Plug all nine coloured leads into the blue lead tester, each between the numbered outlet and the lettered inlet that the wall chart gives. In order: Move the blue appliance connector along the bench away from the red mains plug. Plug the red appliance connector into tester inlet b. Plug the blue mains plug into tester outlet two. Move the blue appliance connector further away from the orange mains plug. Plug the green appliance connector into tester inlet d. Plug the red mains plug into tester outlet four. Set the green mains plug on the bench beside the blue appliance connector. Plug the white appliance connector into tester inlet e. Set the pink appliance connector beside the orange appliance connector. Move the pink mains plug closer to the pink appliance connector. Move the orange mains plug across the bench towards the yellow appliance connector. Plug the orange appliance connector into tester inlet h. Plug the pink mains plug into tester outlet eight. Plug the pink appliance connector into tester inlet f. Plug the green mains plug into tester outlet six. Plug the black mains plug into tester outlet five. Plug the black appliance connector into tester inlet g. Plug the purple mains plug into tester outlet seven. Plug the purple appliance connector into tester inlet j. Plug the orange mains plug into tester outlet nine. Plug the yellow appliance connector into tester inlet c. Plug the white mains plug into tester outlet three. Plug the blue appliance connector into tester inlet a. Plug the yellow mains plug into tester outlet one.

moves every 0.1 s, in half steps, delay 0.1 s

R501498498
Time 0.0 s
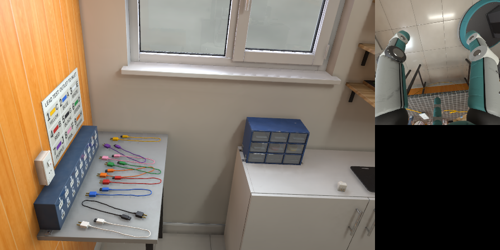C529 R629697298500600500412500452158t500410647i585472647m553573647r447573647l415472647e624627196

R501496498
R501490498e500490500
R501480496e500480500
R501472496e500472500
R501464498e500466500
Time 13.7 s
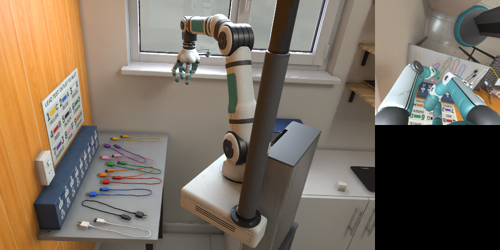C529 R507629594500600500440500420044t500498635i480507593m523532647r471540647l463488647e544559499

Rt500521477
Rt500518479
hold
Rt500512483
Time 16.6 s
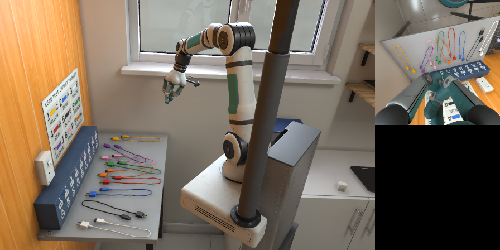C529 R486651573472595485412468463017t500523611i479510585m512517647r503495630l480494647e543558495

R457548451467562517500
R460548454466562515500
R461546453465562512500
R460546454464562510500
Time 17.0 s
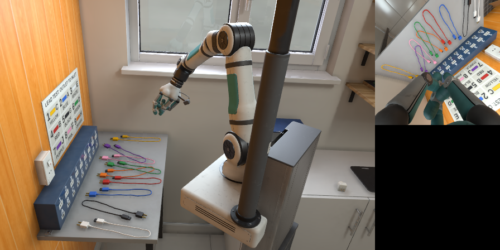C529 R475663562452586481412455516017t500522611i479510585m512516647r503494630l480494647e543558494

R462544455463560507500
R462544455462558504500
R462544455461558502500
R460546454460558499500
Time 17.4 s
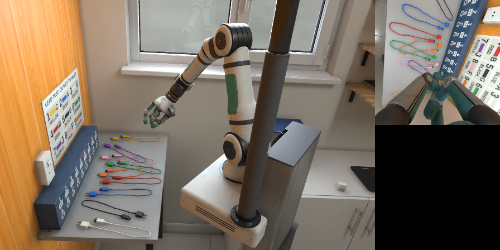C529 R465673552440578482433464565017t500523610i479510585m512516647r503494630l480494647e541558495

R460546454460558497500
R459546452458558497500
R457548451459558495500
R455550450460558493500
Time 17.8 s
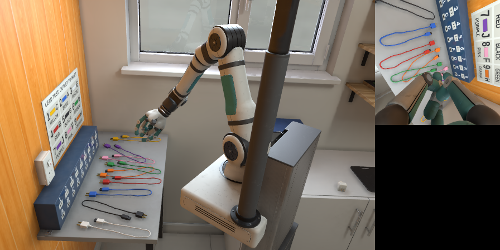C529 R455684542435575486470491595017t500522611i479510584m512516647r503494630l480494647e536560496

R452550447459556490500
R449554444459556489500
R448558441462556487500
R445562438462556487500
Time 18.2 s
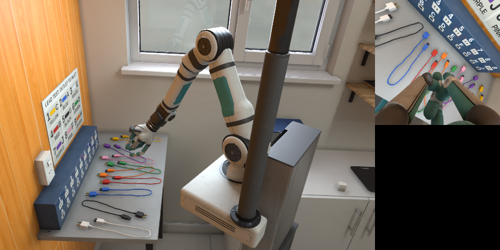C529 R443696530436576491514523596017t500523610i479510585m512516647r503494630l480494647e526563497

R440566438465554486500
R444574444467550485500
R452578453472546485500
R468568472481534488500
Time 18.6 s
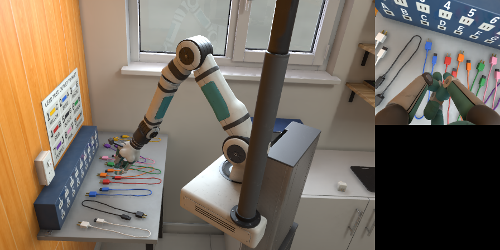C529 R431712518443582495553542574017t500523611i479510584m512516647r503494630l480494647e511570495

R483552489490520494500
R496526500
R502506501500502500500r505495493
hold
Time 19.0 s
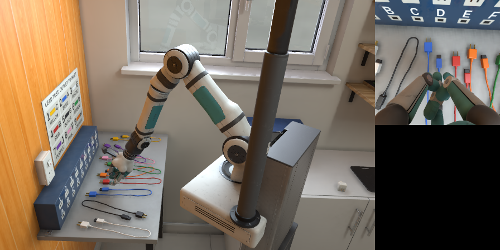C529 R427722515446584497564544562017t500523610i479510585m512516647r503494630l480494647e501578496

hold
hold
hold
R503498503
hold
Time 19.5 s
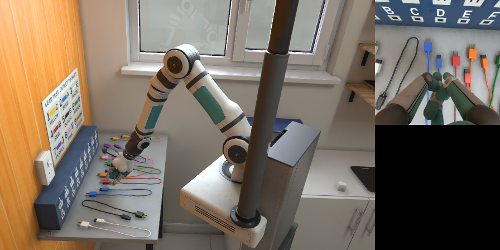C529 R427722515446584497564544563017t500523611i479510584m512516647r504494630l480494647e501578496

R501496503
hold
hold
hold
R496510500
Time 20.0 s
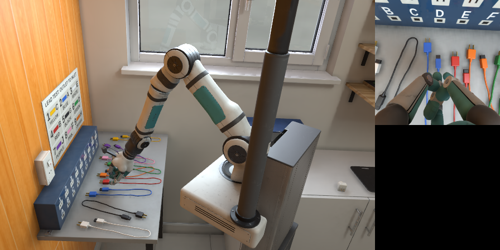C529 R427722516446584497564544563017t500523610i479510584m512516647r503494630l480494647e501578496

R487522499
R481534499499498502500
R478540500499496502500
R482538502
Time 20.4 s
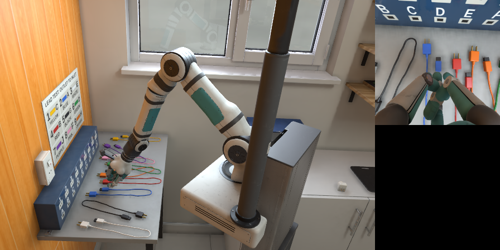C529 R424727515446584496564544563018t500523610i479510584m512516647r504494629l480494647e497582497

R489530500
R496520500
R498510499
R500504500
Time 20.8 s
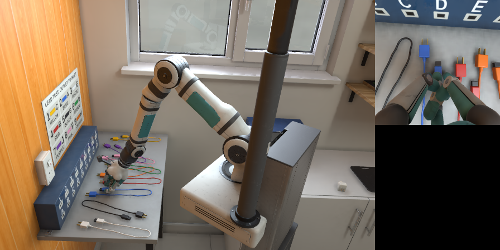C529 R420734516446584496563544564018t500523610i479510584m512516647r503494629l480494647e492589499

hold
hold
R502500501
hold
R504500500
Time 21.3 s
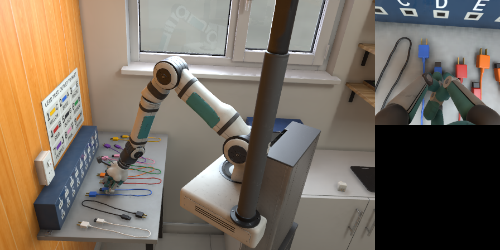C529 R420735516445584496563544564018t500523610i479510584m512516647r504494629l480494647e492590499

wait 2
R502498501
hold
R502500501
R502502501
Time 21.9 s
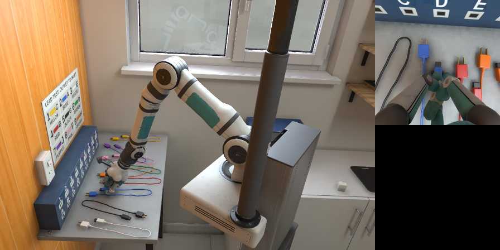C529 R420735516445584496563544564018t500523610i479510584m512516647r504494629l480494647e491590499

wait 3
Rm500501500
R503500499
R503502499m500502500l501501500
Rl500502500
R502502501m499502501
Rm499503501l498502501
hold
hold
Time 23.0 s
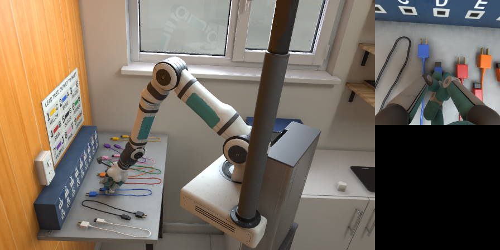C529 R420736516445584496563545564018t500523610i479510584m512516646r504493629l482494646e491591499

Rm495495501l505502500
Rm493492499l508503500
Rm492492499l510504499
Rm492494498l508505499
Rm492496498l505506498
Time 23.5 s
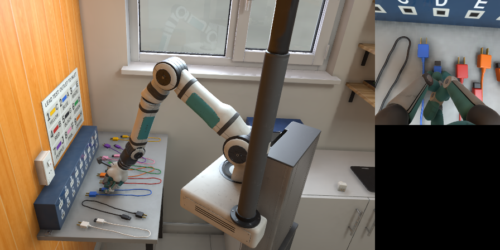C529 R420736516445584496563544564014t500523609i479510584m510511648r504494629l487494648e491591499

Rm492499496l503507496
Rm494503497l496506498
R503504499m497508498l491506499
Rm498509498l490506498
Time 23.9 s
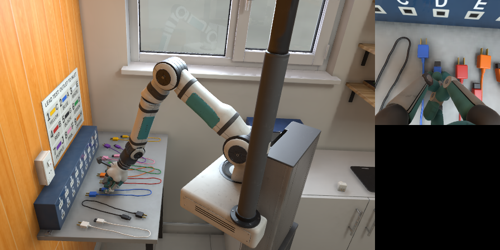C529 R419736516445584496563545564014t500523610i479510584m509512647r504493629l485495647e491591499

Rl492505498
hold
hold
Rm501491502l512496500
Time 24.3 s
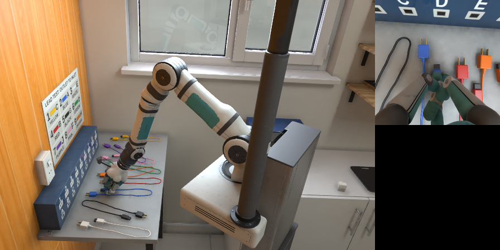C529 R419736515445583496563545564016t500523610i479510584m508517644r504493629l481498644e491591499

Rm499488499
Rm491482488l519502490
Rm488484486l520507486
Rm487487487l518509487
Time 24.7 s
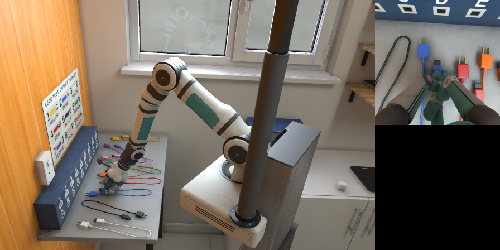C529 R420737516445584496563544564013t500523610i479510584m511507644r504493629l488492644e491591500

Rm487490489
Rl516511489
Rm486490490
hold
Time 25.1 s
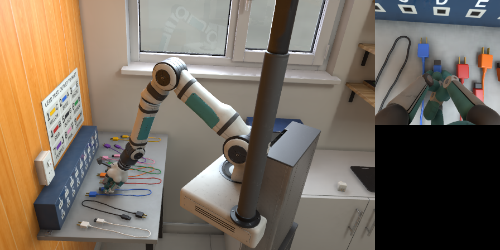C529 R420737515445584496563544564013t500523609i479510584m512507643r503494630l489492644e491591500

hold
hold
R510478502
R521460502
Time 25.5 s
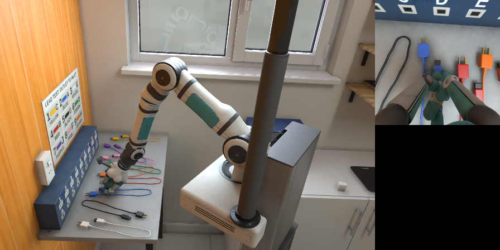C529 R420736515446584496563544564014t500523610i479510584m512507644r504494629l489492644e491591500

R554458499499502502500
R586470499498504506500
R605482500497506507500
R613494503497508507500
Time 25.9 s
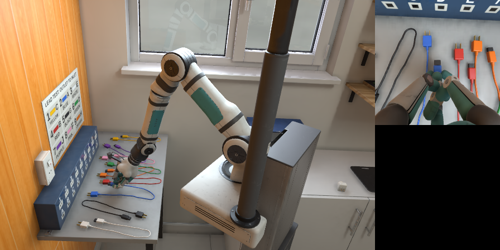C529 R434729515443582496563547562014t500523609i479510584m512507644r503494630l489492644e498582499

R612498505497506507500
R603500506497506507500
R580510505
R552520503499502502500
